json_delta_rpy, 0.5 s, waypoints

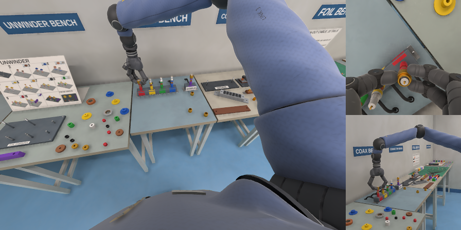R 835 86 103, 0 1 -100, 69 72 1, 15, tips 0 -20 158, 15 16 160, -15 18 160. Base. Camera 133 -16 563, 63 -12 -77, -18 -98 0

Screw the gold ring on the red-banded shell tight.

{"arm": {"position": {"x": 2.0, "y": -0.4, "z": 2.0}, "rotation": {"roll": -0.5, "pitch": 0.1, "yaw": -0.1}, "grip": 0.26, "thumb": {"thumb_x": 0.0, "thumb_y": -12.8, "thumb_z": 0.1}, "index": {"index_x": 0.0, "index_y": 16.8, "index_z": 0.1}, "middle": {"middle_x": 0.0, "middle_y": 12.5, "middle_z": 0.0}}, "base": {"forward": -0.1, "left": 0.1, "turn_left": 0.0}}
